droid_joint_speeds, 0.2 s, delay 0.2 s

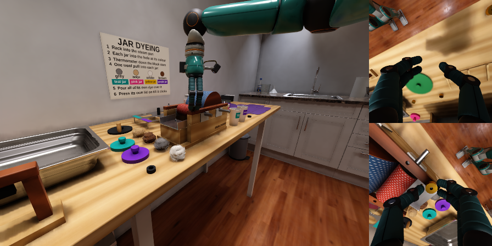R joints 78 84 -63 91 100 -91 -115, 464 -407 1011, -1 3 -100, -77 64 3, 25, tips 0 -21 146, 12 21 147, -12 21 146. L joints 87 90 -81 82 -71 86 73, 453 476 1009, -3 -9 -100, 45 89 -9, 34, tips 0 26 146, 12 -25 146, -12 -25 147. Torso joints 483. Base. Head -46 17. Camera 173 -67 1084, 67 -68 -30, -72 -70 0

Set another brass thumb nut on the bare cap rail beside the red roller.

[0.00, 0.00, 0.00, 0.00, 0.00, 0.00, 0.00, 0.88, 0.000, 0.000, 0.000, 0.000, -0.001, -0.002, 0.000, -0.007, 0.000, 0.00, 0.00, 0.00, 0.00, 0.00, 0.00, 0.00, 0.73, 0.000, 0.000, 0.000, 0.000, 0.000, 0.000, 0.000, 0.000, 0.000, 0.000, 0.000, 0.000, 0.00, 0.00, 0.00]
